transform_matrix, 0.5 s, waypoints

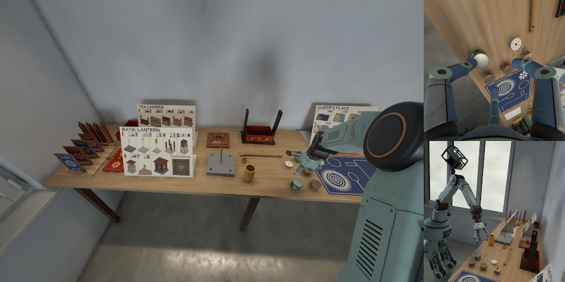R 549 -218 963, 32 -14 -94, 63 -71 32, 70, tips 0 -43 147, 37 22 147, -37 22 147. Base. Head 3 41. Camera 55 214 1551, 75 4 -66, 5 -100 0
matrix: 0.711 0.627 0.319 0.549 0.689 -0.711 -0.139 -0.218 0.140 0.319 -0.937 0.963; gripper: 0.070; thumb: 0.000 -0.043 0.147; index: 0.037 0.022 0.147; middle: -0.037 0.022 0.147
base: 0.000 0.000 0.000
head: 0.051 0.720

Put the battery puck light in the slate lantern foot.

matrix: 0.745 0.619 0.249 0.658 0.667 -0.691 -0.278 -0.228 0.000 0.373 -0.928 0.859
